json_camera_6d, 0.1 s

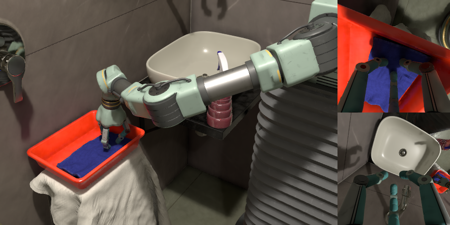R 159 -528 1404, 1 84 54, -61 43 -66, 30, tips 0 -23 147, 20 12 147, -20 12 147. L -192 94 1276, -10 80 60, 96 -7 25, 30, tips 0 23 146, 20 -11 147, -20 -11 147. Camera 1482, -1 -84 -54
{"right": {"position": [0.159, -0.528, 1.404], "rotation": [0.789, 0.324, -0.522, -0.615, 0.431, -0.661], "gripper": 0.030, "thumb": [0.000, -0.023, 0.147], "index": [0.020, 0.012, 0.147], "middle": [-0.020, 0.012, 0.147]}, "left": {"position": [-0.192, 0.094, 1.276], "rotation": [-0.243, -0.601, 0.761, 0.965, -0.071, 0.252], "gripper": 0.030, "thumb": [0.000, 0.023, 0.146], "index": [0.020, -0.011, 0.147], "middle": [-0.020, -0.011, 0.147]}}

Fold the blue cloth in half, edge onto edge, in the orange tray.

{"right": {"position": [0.159, -0.528, 1.404], "rotation": [0.789, 0.325, -0.521, -0.615, 0.430, -0.661], "gripper": 0.030, "thumb": [0.000, -0.023, 0.147], "index": [0.020, 0.012, 0.147], "middle": [-0.020, 0.012, 0.147]}, "left": {"position": [-0.200, 0.091, 1.281], "rotation": [-0.244, -0.603, 0.760, 0.965, -0.069, 0.254], "gripper": 0.031, "thumb": [0.000, 0.023, 0.147], "index": [0.020, -0.011, 0.147], "middle": [-0.020, -0.011, 0.147]}}
